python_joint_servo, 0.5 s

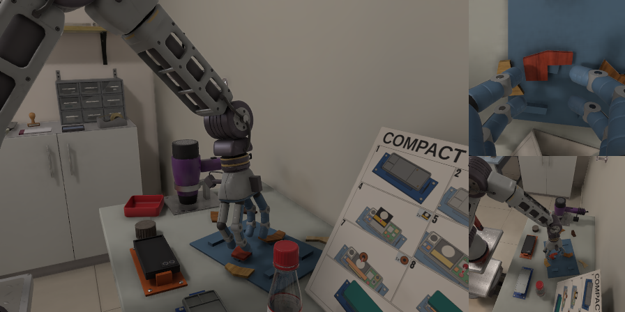R joints -11 27 110 -15 40 -8, 810 55 54, 9 -16 -98, 86 51 -1, 48, tips 18 -32 146, 18 32 147, -18 32 147, -18 -32 147. Torso joints 405. Base. Camera 498 -600 436, 38 88 -27, 92 -40 -1
arm.servo_j([-0.185, 0.476, 1.923, -0.269, 0.705, -0.147])
arm.gripper.move(0.048)
arm.move_thumb(0.018, -0.032, 0.146)
arm.move_index(0.018, 0.032, 0.147)
arm.move_middle(-0.018, 0.032, 0.147)
arm.move_ring(-0.018, -0.032, 0.147)
torso.move(0.405)
base.move(0.000, 0.000, 0.000)

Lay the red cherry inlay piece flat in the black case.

arm.servo_j([-0.179, 0.497, 1.919, -0.261, 0.688, -0.142])
arm.move_thumb(0.018, -0.033, 0.147)
